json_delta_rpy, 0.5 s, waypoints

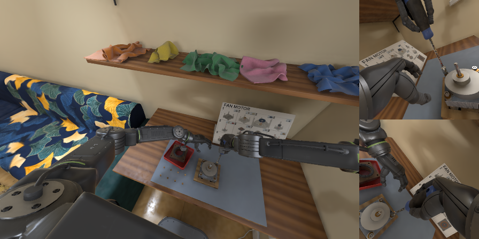R 484 -72 251, -1 1 -100, 96 29 -1, 22, tips 14 20 105, 21 55 106, 6 55 106, -9 36 47, -18 35 43. L 519 14 141, -4 -43 -90, -51 79 -35, 49, tips 13 -8 104, 20 -70 106, 5 -70 105, -8 -34 55, -18 -33 50. Base. Camera 132 28 752, 66 23 -71, 33 -94 0

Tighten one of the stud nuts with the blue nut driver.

{"right": {"position": {"x": -3.4, "y": -0.1, "z": 3.6}, "rotation": {"roll": -0.2, "pitch": 0.3, "yaw": 40.7}, "grip": 0.09, "thumb": {"thumb_x": 0.2, "thumb_y": 11.2, "thumb_z": -3.0}, "index": {"index_x": -1.1, "index_y": -8.3, "index_z": -1.7}, "middle": {"middle_x": -0.1, "middle_y": -3.7, "middle_z": -1.2}, "ring": {"ring_x": 0.0, "ring_y": -0.2, "ring_z": -0.1}, "little": {"little_x": 0.3, "little_y": 0.0, "little_z": 0.0}}, "left": {"position": {"x": -0.7, "y": -0.8, "z": 0.3}, "rotation": {"roll": 0.1, "pitch": 0.0, "yaw": 0.0}, "thumb": {"thumb_x": 0.0, "thumb_y": -0.1, "thumb_z": 0.0}, "index": {"index_x": 0.0, "index_y": -0.2, "index_z": 0.0}, "middle": {"middle_x": 0.0, "middle_y": -0.2, "middle_z": 0.0}, "ring": {"ring_x": 0.0, "ring_y": 0.1, "ring_z": -0.3}, "little": {"little_x": 0.1, "little_y": 0.0, "little_z": 0.1}}}
